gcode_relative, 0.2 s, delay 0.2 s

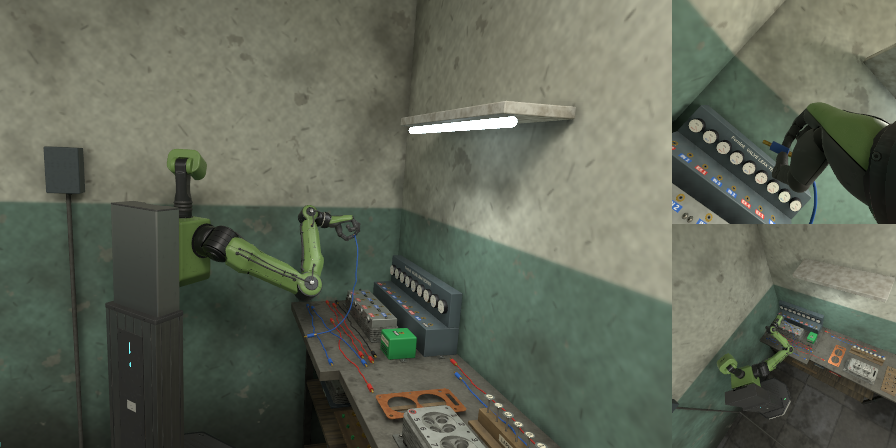R 531 -465 1175, 38 -51 -77, 62 -48 62, 2, tips 20 34 106, 19 56 108, 6 45 63, -10 44 55. Base. Camera -1024 -1255 1513, 86 49 -16, 50 -86 5

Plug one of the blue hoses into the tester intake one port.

G91 G1 X2.6 Y1.7 Z-1.3 A0.0 B0.0 C0.4 S0.0
M100 (base) -1.0 0.0 4.2
